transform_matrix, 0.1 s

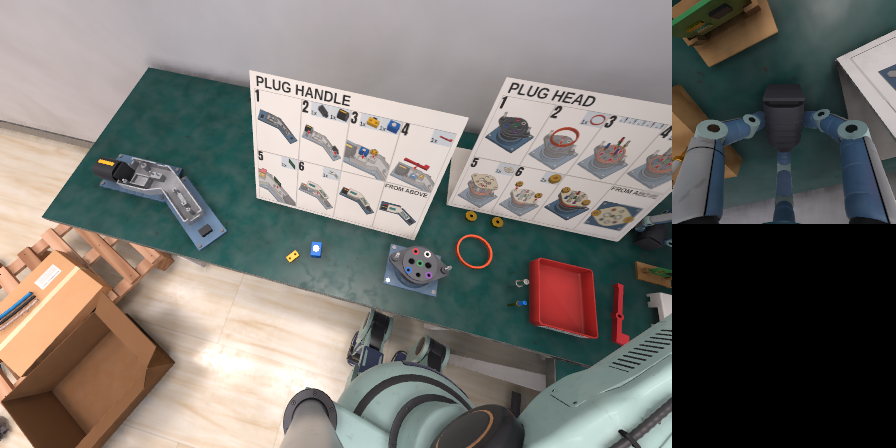R 578 -365 24, 10 -2 -99, 69 72 6, 41, tips 0 -28 146, 25 14 145, -25 15 146. Base. Camera 28 235 642, 32 16 -93, 45 -90 0
matrix: -0.719 0.688 0.102 0.578 0.690 0.724 -0.019 -0.365 -0.087 0.057 -0.995 0.024; gripper: 0.041; thumb: 0.000 -0.028 0.146; index: 0.025 0.014 0.145; middle: -0.025 0.015 0.146
base: 0.000 0.000 0.000

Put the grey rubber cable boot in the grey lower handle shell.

matrix: -0.719 0.688 0.102 0.576 0.690 0.724 -0.019 -0.365 -0.087 0.057 -0.995 0.033; gripper: 0.027; thumb: 0.000 -0.017 0.142; index: 0.011 0.006 0.139; middle: -0.011 0.007 0.140
